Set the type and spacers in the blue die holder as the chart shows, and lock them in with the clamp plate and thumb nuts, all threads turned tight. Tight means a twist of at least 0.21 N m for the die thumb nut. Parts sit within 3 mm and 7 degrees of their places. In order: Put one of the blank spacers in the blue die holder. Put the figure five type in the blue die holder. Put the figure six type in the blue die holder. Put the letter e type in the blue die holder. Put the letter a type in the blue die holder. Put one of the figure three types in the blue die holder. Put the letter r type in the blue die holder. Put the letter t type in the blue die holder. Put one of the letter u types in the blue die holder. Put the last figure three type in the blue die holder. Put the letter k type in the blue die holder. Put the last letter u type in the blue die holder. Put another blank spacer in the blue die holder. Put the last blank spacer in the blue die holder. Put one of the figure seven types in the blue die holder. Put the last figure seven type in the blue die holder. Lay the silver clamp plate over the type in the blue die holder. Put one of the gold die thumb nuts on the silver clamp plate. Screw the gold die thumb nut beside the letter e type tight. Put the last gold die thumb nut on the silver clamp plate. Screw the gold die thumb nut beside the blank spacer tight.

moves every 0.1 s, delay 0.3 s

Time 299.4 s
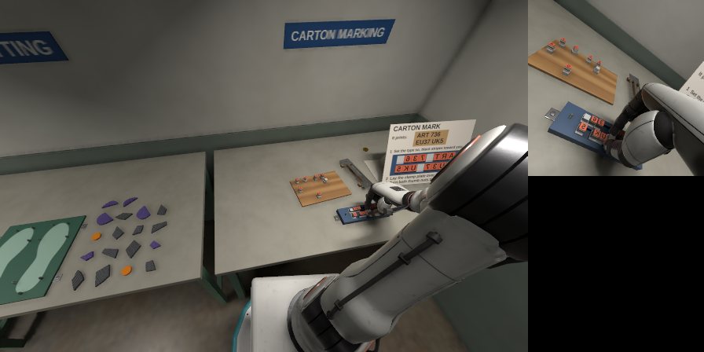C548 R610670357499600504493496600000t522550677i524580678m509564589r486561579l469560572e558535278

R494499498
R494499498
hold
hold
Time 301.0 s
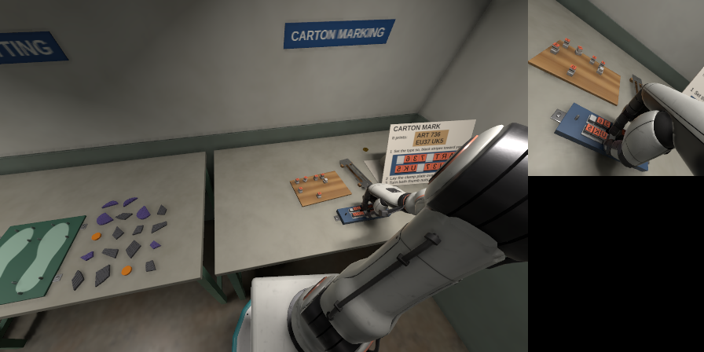C547 R607671357499600503493497600001t522550677i524580678m509564589r486561579l469560572e557535278

R500500500
Rt501508498i500493498
Rt500503499i500497499
Rt500499500i500501500
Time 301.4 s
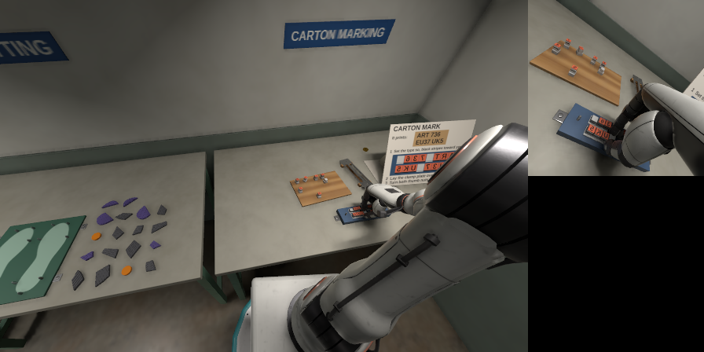C548 R607672357499600504493496600001t522550677i524580678m509564589r486561579l469560572e557535278

hold
Rt500498500i500502500
Rt500498500i500502500
Ri500503500
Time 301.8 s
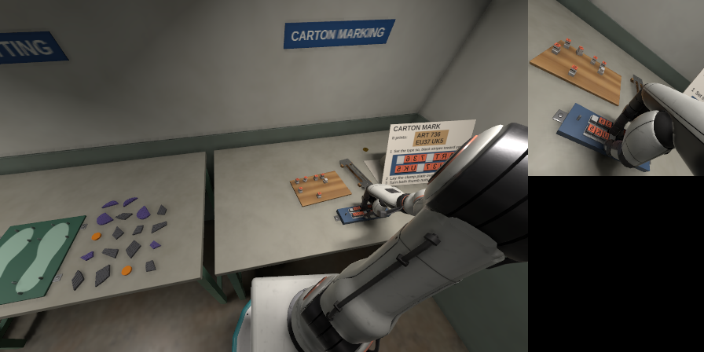C548 R607672357499600503493496600002t522549677i523580678m509564589r486561579l469560572e557535278

Ri500503500m500499502r500499501l500499501
Rt500501500i499503500m500501505r500499502l500499502
Rm500498509r500497509l501497507
Rm500496508r500497507l501498505
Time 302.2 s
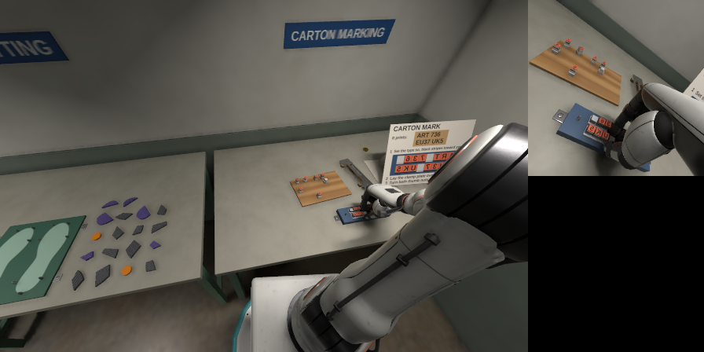C548 R607672357499600503493496600006t522547677i523583678m509564589r486561579l469560572e557535278

Rm500498509r500496506l501498508
Rm499500507r500498504l501499506
R500499500r500500503
R500494500m500500503r500500503
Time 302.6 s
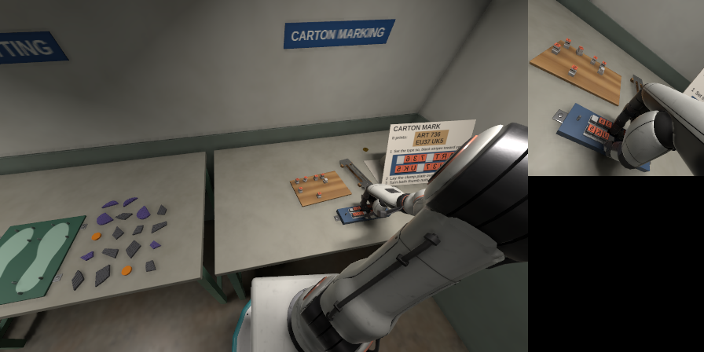C548 R607672357499600503493496600005t522548677i523586678m509562597r486558587l469557578e557535278

R501489498t499498500i499502500r500501502l500500501
R508483491499500500500t500492500i499507500m500500501r500501502
R516481483497500499500t500487500i499513500r500501502
R517488483t500487500i499513500
